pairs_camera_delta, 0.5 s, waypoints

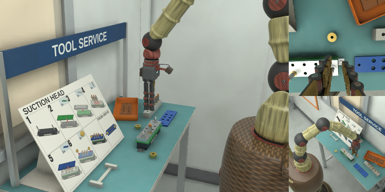R 26 38 1334, -2 95 32, 34 -30 89, 21. Base. Camera 605, 3 -94 -34

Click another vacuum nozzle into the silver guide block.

position x=+2 y=-34 z=+150 rotation rx=+0.5 ry=+0.0 rz=+0.2 | base forward=+0 left=+0 turn_left=+0.0
